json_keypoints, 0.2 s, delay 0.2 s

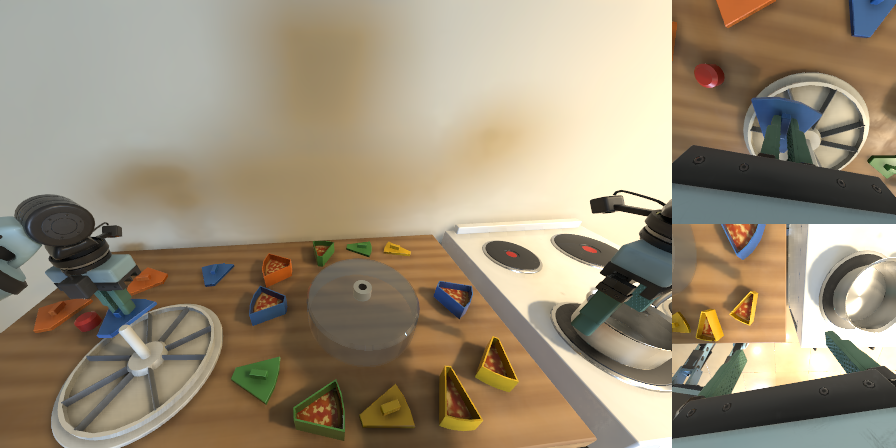R 449 -351 198, 1 -1 -100, 45 -89 1, 110. L 411 494 91, 0 0 -100, 17 -98 0, 11. Base. Camera 181 14 479, 84 13 -53, 15 -99 0
{"right": {"points": [448.6, -349.3, 318.4, 419.9, -292.6, 197.7, 478.7, -408.5, 199.2]}, "left": {"points": [411.7, 493.7, 210.7, 413.9, 479.0, 90.7, 408.6, 509.3, 90.8]}, "base": [0.0, 0.0, 0.000]}

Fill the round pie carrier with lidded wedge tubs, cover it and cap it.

{"right": {"points": [448.7, -349.6, 317.4, 419.9, -292.8, 196.6, 478.7, -408.8, 198.1]}, "left": {"points": [449.0, 431.1, 214.0, 456.8, 423.9, 94.1, 442.1, 437.6, 94.0]}}
